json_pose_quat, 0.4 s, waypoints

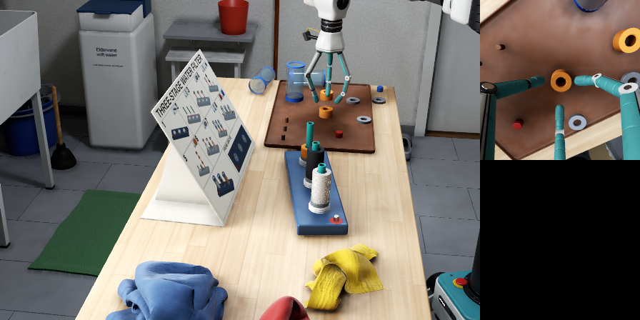R 435 -368 886, 0 0 -100, -98 -18 0, 53, tips 0 -33 200, 28 16 200, -28 16 200. Base. Camera 1021 1438 1642, -16 -88 -46, -98 18 0
{"arm": {"position": [0.435, -0.368, 0.886], "rotation": [0.001, 0.768, -0.640, -0.002], "gripper": 0.053, "thumb": [0.000, -0.033, 0.200], "index": [0.028, 0.016, 0.200], "middle": [-0.028, 0.016, 0.200]}, "base": [0.000, 0.000, 0.000]}

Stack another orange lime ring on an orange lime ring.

{"arm": {"position": [0.435, -0.371, 0.843], "rotation": [-0.001, 0.768, -0.640, 0.002]}}
